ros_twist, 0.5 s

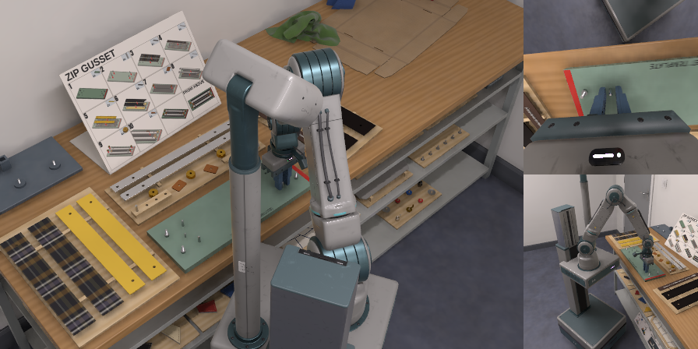R 393 229 36, 1 0 -100, -87 49 -1, 17. Base. Camera -816 -141 1379, 65 23 -72, 34 -94 0

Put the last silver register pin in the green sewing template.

twist: {linear: {x: -0.001, y: 0.002, z: 0.032}, angular: {x: 0.00, y: 0.00, z: 0.00}}
gripper: {position: 0.015}
cmd_vel: {linear: {x: 0.000, y: 0.000}, angular: {z: 0.000}}
